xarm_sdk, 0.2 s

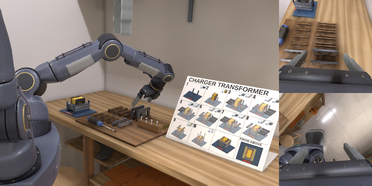R 347 -280 481, 0 0 -100, 0 -100 0, 110. L 557 425 106, -38 52 -76, 81 58 0, 110. Base. Camera 260 -889 493, 20 95 -25, 98 -20 3
right.set_servo_cartesian([346.5, -280.1, 481.4, -179.9, 0.1, 0.0])
right.set_gripper_position(850)
left.set_servo_cartesian([556.9, 425.5, 105.6, -179.8, -40.3, 125.6])
left.set_gripper_position(850)
base.move(0.0, 0.0, 0.0)

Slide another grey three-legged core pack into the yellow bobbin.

right.set_servo_cartesian([346.5, -279.8, 481.4, -180.0, 0.0, 0.0])
left.set_servo_cartesian([546.2, 441.0, 83.8, -179.8, -40.3, 125.6])
